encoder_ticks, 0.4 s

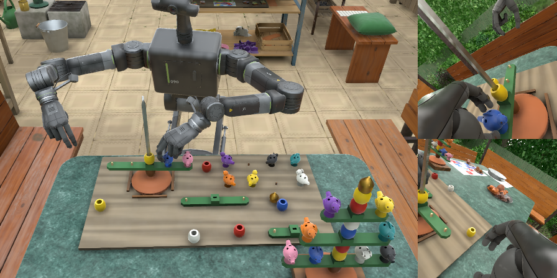R joints 95 62 -61 89 99 -67 -3, 595 -293 185, 6 24 -97, 85 50 17, 45, tips 15 17 124, 24 76 125, 6 77 125, -10 40 66, -22 39 60. L joints 105 42 -86 104 81 -42 18, 567 36 134, 15 -25 -96, -62 73 -29, 39, tips 15 -20 124, 24 -74 126, 6 -75 126, -10 -43 56, -22 -41 52. Torso joints 155. Base. Camera 1520 296 999, -77 -10 -63, -14 99 2
3127,2750,1357,3056,3171,1290,2015,45,15,17,124,24,76,125,6,77,125,-10,40,66,-22,39,60,3240,2528,1065,3236,2970,1568,2255,39,15,-20,124,24,-74,126,6,-75,126,-10,-43,56,-22,-41,52,155,0,0,2048

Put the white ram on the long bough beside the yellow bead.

3127,2750,1357,3056,3171,1290,2015,45,15,17,124,24,76,125,6,77,125,-10,40,66,-21,39,60,3244,2529,1068,3237,2975,1564,2254,50,15,-15,124,24,-79,125,6,-80,126,-10,-41,65,-21,-39,58,155,0,0,2048
